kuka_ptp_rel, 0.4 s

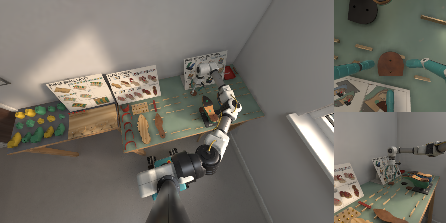R joints 66 54 -60 57 -108 87 108, 626 -471 864, 3 -1 -100, 31 95 0, 68, tips 0 -40 199, 35 20 200, -35 20 200. Torso joints 377. Base. Camera 55 -28 1879, 39 -11 -91, -29 -96 0

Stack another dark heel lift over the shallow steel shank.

PTP_REL {A1 -2.19, A2 -1.61, A3 -0.43, A4 -3.38, A5 0.01, A6 -2.16, A7 -0.70}
GRIP(68.3)
